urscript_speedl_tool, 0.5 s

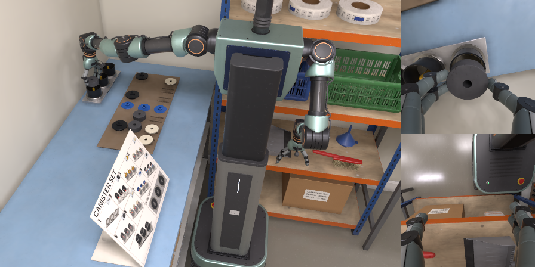R 520 1360 1356, 0 100 1, -99 0 17, 126, tips 0 -75 146, 12 74 147, -12 74 147. L -535 1099 1664, -11 99 5, -43 0 -90, 58, tips 0 38 145, 12 -38 147, -12 -37 147. Base. Camera 2070, 2 66 75, 100 -3 0

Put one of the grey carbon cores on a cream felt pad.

speedl(in_tool([0.000, 0.000, 0.000, 0.00, 0.00, 0.00]), a=5) # right
rq_move(0) # right
set_thumb([0.000, 0.000, 0.000]) # right
set_index([0.000, 0.000, 0.000]) # right
set_middle([0.000, 0.000, 0.000]) # right
speedl(in_tool([0.005, 0.000, 0.045, 0.00, 0.00, 0.00]), a=5) # left
rq_move(167) # left
set_thumb([0.000, 0.000, 0.000]) # left
set_index([0.000, 0.000, 0.000]) # left
set_middle([0.000, 0.000, 0.000]) # left
set_base([0.000, 0.000, 0.000])
